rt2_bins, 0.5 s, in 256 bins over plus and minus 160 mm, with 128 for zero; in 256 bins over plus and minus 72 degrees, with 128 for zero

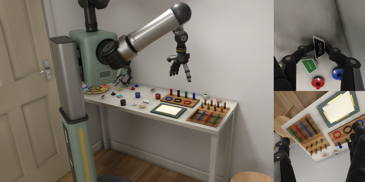R 523 -155 274, 0 0 -100, 0 100 0, 126, tips 0 -75 145, 23 74 147, 0 74 147, -23 74 147. L 485 564 29, -2 20 -98, 100 0 -2, 20, tips 0 20 145, 23 -100 131, 0 -17 147, -23 -102 130. Base. Camera -399 -1347 797, 43 82 -38, 88 -48 -6

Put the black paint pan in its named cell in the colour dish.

0 128 128 128 128 128 128 0 128 128 128 128 128 128 128 128 128 128 128 128 75 162 158 128 128 125 247 128 127 128 128 135 133 128 129 128 128 133 132 128 128 128
